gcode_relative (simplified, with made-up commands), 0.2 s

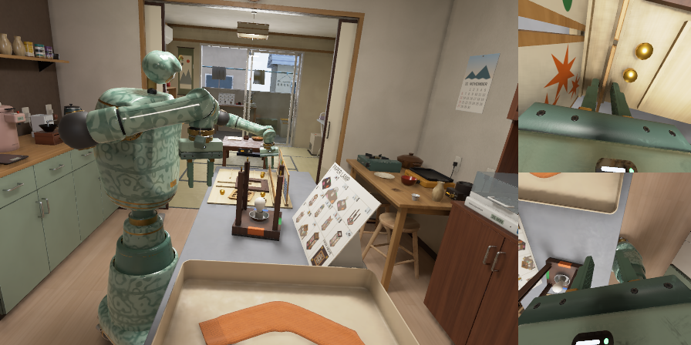R 419 -418 1120, 0 0 -100, -86 -51 0, 40. L 521 565 900, 12 3 -99, -98 -17 -13, 22. Base. Camera 678 -1165 1405, -12 95 -30, 99 15 7

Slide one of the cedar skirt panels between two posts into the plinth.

T2 G91 G1 X-0.3 Y0.5 Z-0.4 A0.0 B0.0 C0.0 S6.3
